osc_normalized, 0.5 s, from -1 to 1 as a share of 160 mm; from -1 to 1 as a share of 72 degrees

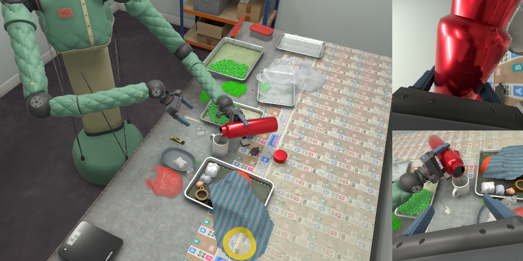R 690 410 224, 34 66 -67, 89 -45 0, 110. L 807 660 148, 99 10 0, 0 -2 -100, 81. Camera 1830 33 1376, -65 24 -72, 33 94 1

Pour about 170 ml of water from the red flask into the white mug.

[0.000, 0.000, 0.000, 0.000, 0.000, 0.000, -1.00, 0.004, 0.012, 0.019, -0.119, 0.013, 0.000, -0.28]
